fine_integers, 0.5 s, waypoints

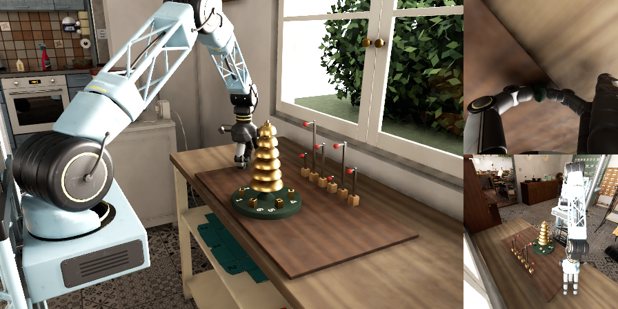R 705 422 20, 1 0 -100, 74 68 0, 22, tips 0 -25 157, 30 112 168, 0 20 159, -30 114 166. Base. Camera 41 -703 529, 45 83 -33, 88 -48 -2
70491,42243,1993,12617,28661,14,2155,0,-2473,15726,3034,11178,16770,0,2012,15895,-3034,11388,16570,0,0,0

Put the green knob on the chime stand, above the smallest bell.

70262,38490,9226,9814,29877,19,672,0,-1410,15296,3034,10382,17248,0,274,15048,-3034,9826,17553,-8,0,-1
